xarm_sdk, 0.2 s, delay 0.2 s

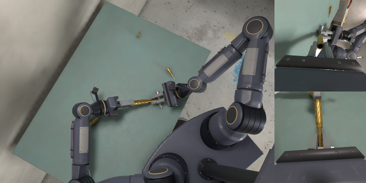R 350 -13 33, 34 76 -55, 91 -41 -1, 14. L 397 91 84, -36 -82 -45, -6 -46 88, 22. Base. Camera 216 189 1212, 18 -14 -97, -61 -79 0
right.set_servo_cartesian([349.9, -12.5, 33.0, -179.0, -56.3, 64.9])
right.set_gripper_position(105)
left.set_servo_cartesian([396.9, 91.5, 83.6, 117.1, 6.7, -20.1])
left.set_gripper_position(170)
base.move(0.0, 0.0, 0.0)

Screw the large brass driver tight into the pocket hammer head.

right.set_servo_cartesian([350.1, -11.8, 31.4, -179.7, -56.1, 66.0])
right.set_gripper_position(260)
left.set_servo_cartesian([396.0, 90.6, 83.9, 117.0, 6.6, -20.4])
left.set_gripper_position(0)
base.move(0.0, -0.1, 0.0)
